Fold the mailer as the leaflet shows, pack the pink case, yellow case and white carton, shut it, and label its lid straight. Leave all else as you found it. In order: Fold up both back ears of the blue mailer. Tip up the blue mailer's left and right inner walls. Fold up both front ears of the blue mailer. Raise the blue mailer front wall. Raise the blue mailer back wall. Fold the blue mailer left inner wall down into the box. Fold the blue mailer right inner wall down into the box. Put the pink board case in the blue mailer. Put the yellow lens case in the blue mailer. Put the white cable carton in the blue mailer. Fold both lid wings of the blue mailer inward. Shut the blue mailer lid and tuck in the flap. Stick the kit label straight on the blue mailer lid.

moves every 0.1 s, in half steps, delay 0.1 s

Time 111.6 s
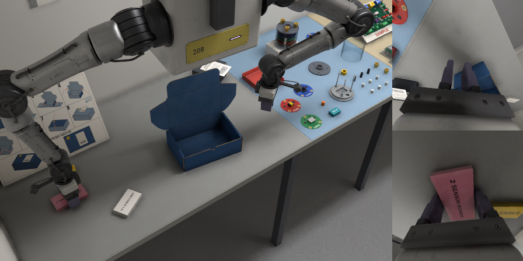C544 R384828506500600500443500582067e369702498 L559794585500600500466500406020e630717612

hold
R500500500500500500497
hold
R500500500500500500497
hold
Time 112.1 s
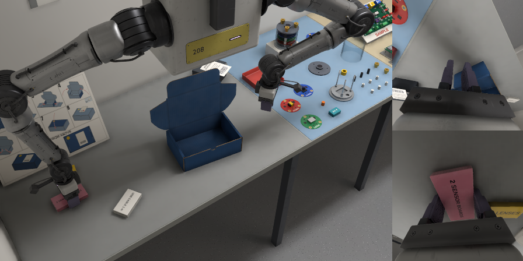C544 R384828506500600500443500582058e369702498 L559794585500600500466500406020e630717612

R500500500500500500497
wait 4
R500470500
R506442504500498500500
R527434515500490500500
R561446529500480500500
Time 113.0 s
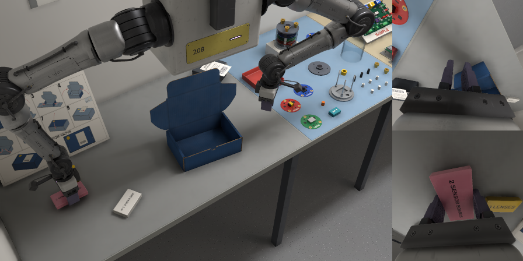C544 R385820507499600500442500581057e367694495 L559794585500600500466500406020e630717612

R598458545499470498500
R618466554499464498500
R625470560500460500500
R628470563500460500500
R629470560502460499500
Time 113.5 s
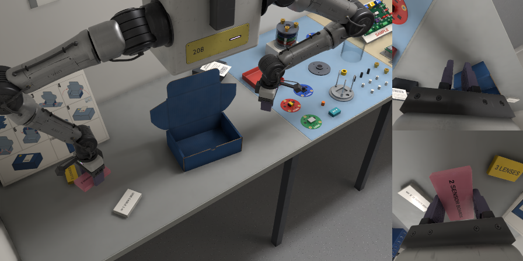C544 R411810520500600500421500561057e368700498 L559794585500600500466500406020e630717612

R629470560502458499500
R627472559500458500500
R628474563500458500500
R628478563500454500500
R628484563500450500500
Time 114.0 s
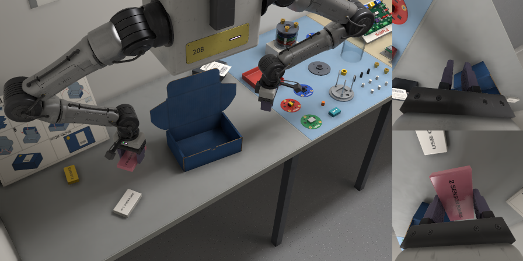C544 R444803536500600500404500528057e377723513 L559794585500600500466500406020e630717612

R629492565499444498500
R627498566500440500500
R625502565500438500500
R616504559500442500500
R590504548502454499500
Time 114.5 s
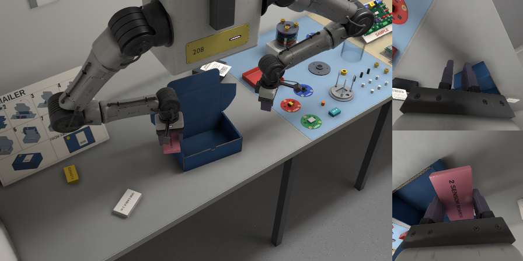C544 R477801553500600500403500476057e403748526 L559794585500600500466500406020e630717612

R563502533502466499500
R530502516500482500500
R510500504
hold
hold
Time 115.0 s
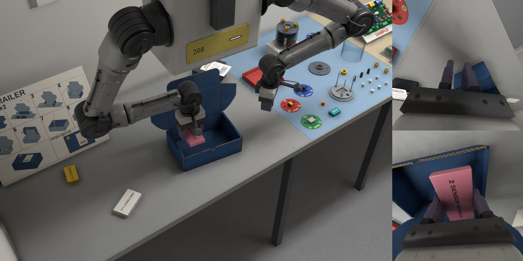C544 R488802559500600500410500457057e413753528 L559794585500600500466500406020e630717612

R500500500
hold
R499504503
R498524505
R495546509
R496566506
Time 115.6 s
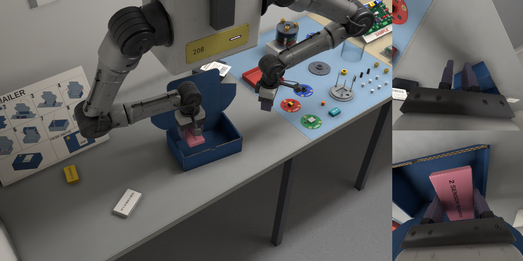C544 R488805559500600500410500457057e413753528 L559794585500600500466500406020e630717612

R499576503
R502576499
R499570498
R499552498
R500534500
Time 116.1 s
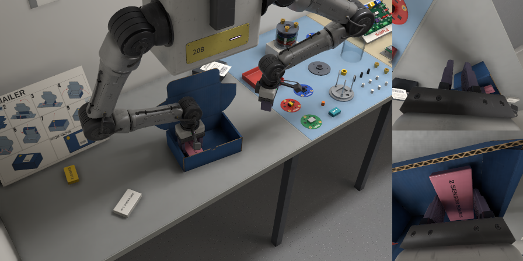C544 R488824560500600500410500457057e417755527 L559794585500600500466500406020e630717612

R500518500
hold
hold
hold
R501500502500500500512
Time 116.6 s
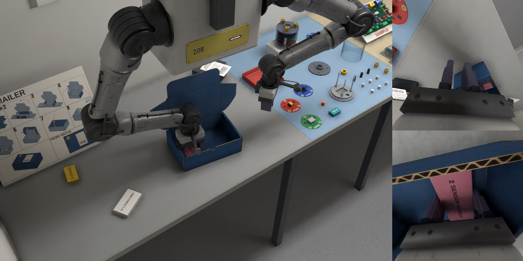C544 R488827560500600500410500457057e417755527 L559794585500600500466500406020e630717612

hold
hold
R500494500
R499468498
R500438496e480492504
R502408495e476488505
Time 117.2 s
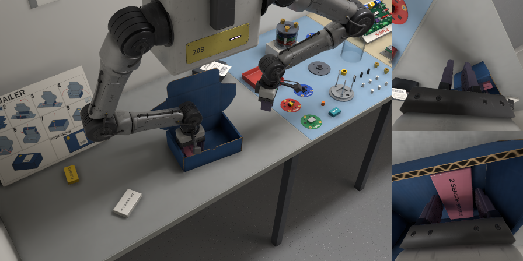C544 R488823560500600500410500457069e415754527 L559794585500600500466500406020e630717612

R499394492500502500500e476488505
R481406484500508500500
R455430473500516500500
R418462457500528500500
R388488446500538500500
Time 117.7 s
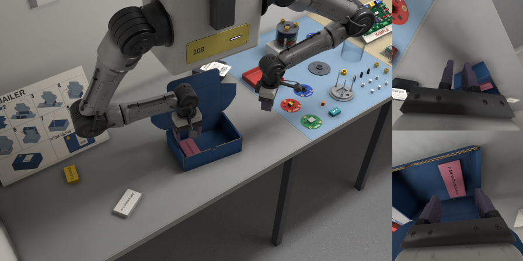C544 R482801556501600501407501464069e403748525 L559794585500600500466500406020e630717612

R369500436500546500500
R366502435500546500500
R366500435500546500500
R367502437498548501500
R364506444499552503500
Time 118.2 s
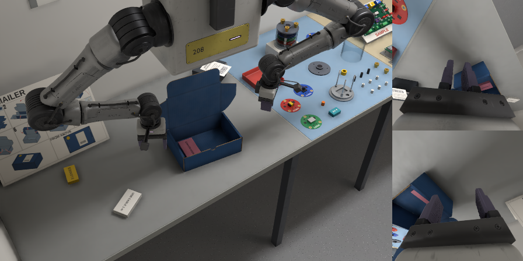C544 R449800539501600501400501504069e377721509 L559794585500600500466500406020e630717612

R362514456501554502500
R360524472500560500500
R359534485500564500500
R361540502500568500500
R364544509500570500500
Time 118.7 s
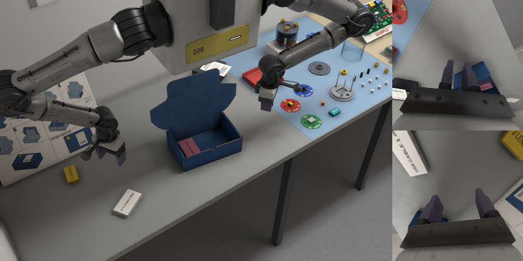C544 R413806530500600500415500553069e367699499 L559794585500600500466500406020e630717612

R365544513500570500500e491480510
R374542513501566502500e497494508
R400534508501552502500e500502504
R430524508500538500500e499504509
R465512503500520500500e498502507
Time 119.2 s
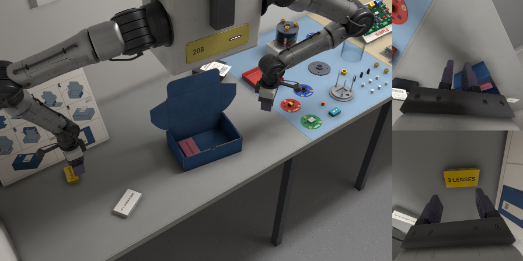C544 R383816533500600500454500589069e366696502 L559794585500600500466500406020e630717612

hold
hold
R500500500
hold
hold
R502504499500502500520
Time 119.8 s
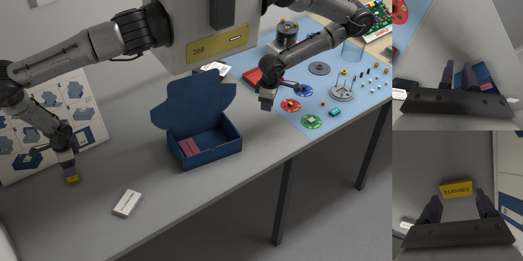C544 R380817533500600500460500591069e366696502 L559794585500600500466500406020e630717612

R502508499
R503510497
R502510499
R502510499
R502510499
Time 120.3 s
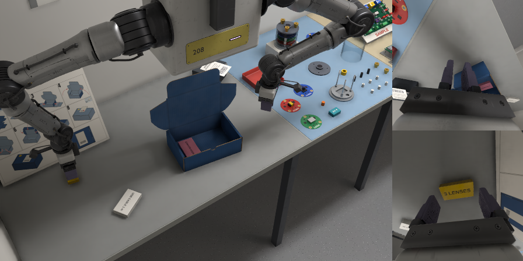C544 R380819533500600500460500592090e366698504 L559794585500600500466500406020e630717612

R501520497
R499530498
R500534500
R501532502
R500520500
